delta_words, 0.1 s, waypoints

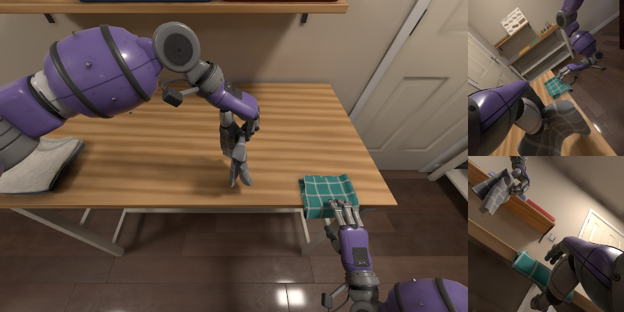R 272 530 203, 0 50 87, 0 -87 50, 75, tips 15 2 124, 21 92 125, 4 92 125, -12 92 122. L 12 326 310, 0 100 0, -100 0 1, 0, tips 14 -41 123, 16 -56 126, 3 -53 124, -12 -49 121. Base. Head 0 52. Camera 1319, 0 78 62, 100 0 0

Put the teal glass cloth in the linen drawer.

R away 10 tipaway 0 open 1t500499500i500501499m500500500r500501500 L right 0 ccw 1t504476489i503518492m501505497r500500500 B501500500 E498499
